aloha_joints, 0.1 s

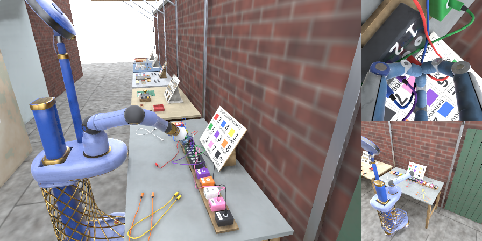R joints 45 67 61 114 26 -24 -82, 654 111 930, 70 40 -59, 55 23 81, 0, tips 0 -7 130, 9 2 134, -8 3 134. Torso joints 577. Base. Camera 344 -1199 1618, 17 91 -38, 98 -19 -2
[0.791, 1.172, 1.073, 1.985, 0.450, -0.418, -1.436, 0.00, 0.000, -0.007, 0.130, 0.009, 0.002, 0.134, -0.008, 0.003, 0.134, 0.577, 0.000, 0.000, 0.000]

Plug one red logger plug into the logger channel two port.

[0.791, 1.189, 1.069, 1.983, 0.436, -0.424, -1.436, 0.03, 0.000, 0.002, 0.123, -0.011, -0.007, 0.116, 0.013, -0.008, 0.115, 0.577, 0.000, 0.000, 0.000]
